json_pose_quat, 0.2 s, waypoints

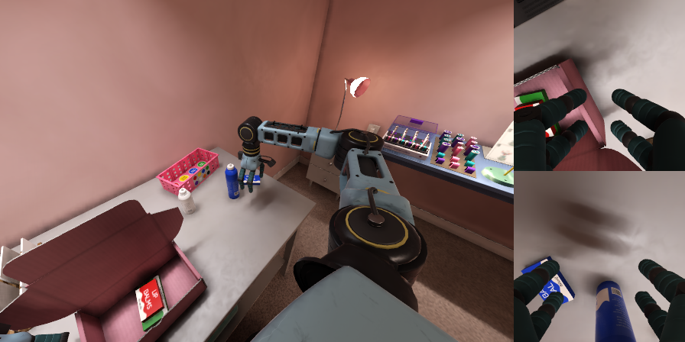R 460 -422 109, -1 1 -100, -28 96 1, 76, tips 19 -46 131, 19 46 131, -19 46 131, -19 -47 131. L 382 181 135, 0 1 -100, 42 91 1, 23, tips 19 20 131, 19 -20 131, -19 -20 131, -19 20 131. Base. Head -48 40. Camera 110 -64 580, 51 -57 -64, -74 -67 0
{"right": {"position": [0.460, -0.422, 0.109], "rotation": [0.003, 0.144, -0.990, -0.005], "gripper": 0.076, "thumb": [0.019, -0.046, 0.131], "index": [0.019, 0.046, 0.131], "middle": [-0.019, 0.046, 0.131], "ring": [-0.019, -0.047, 0.131]}, "left": {"position": [0.382, 0.181, 0.135], "rotation": [0.001, -0.214, -0.977, -0.004], "gripper": 0.023, "thumb": [0.019, 0.020, 0.131], "index": [0.019, -0.020, 0.131], "middle": [-0.019, -0.020, 0.131], "ring": [-0.019, 0.020, 0.131]}, "base": [0.000, 0.000, 0.000], "head": [-0.834, 0.698]}

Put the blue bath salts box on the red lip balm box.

{"right": {"position": [0.504, -0.482, 0.098], "rotation": [0.000, 0.289, -0.957, 0.001], "gripper": 0.077, "thumb": [0.019, -0.047, 0.131], "index": [0.019, 0.047, 0.131], "ring": [-0.019, -0.048, 0.131]}, "left": {"rotation": [0.001, -0.214, -0.977, -0.003], "gripper": 0.024}, "head": [-0.831, 0.698]}
